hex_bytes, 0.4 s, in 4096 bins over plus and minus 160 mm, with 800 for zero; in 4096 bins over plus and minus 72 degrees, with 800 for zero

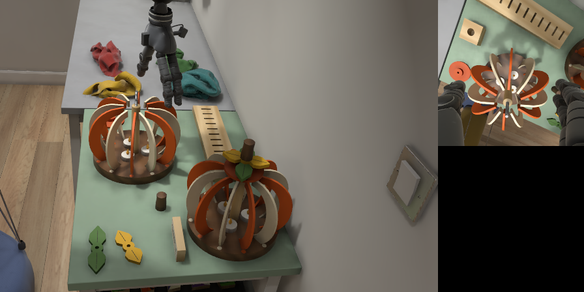R -95 587 1114, 0 100 0, 58 0 -81, 152, tips 0 -93 177, 15 89 178, -15 90 178. Base. Camera 830, 8 57 82, 99 -13 0

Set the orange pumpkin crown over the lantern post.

7F37CD7F78017FF7F21BF8008B87FF80075F80380075F803800800800
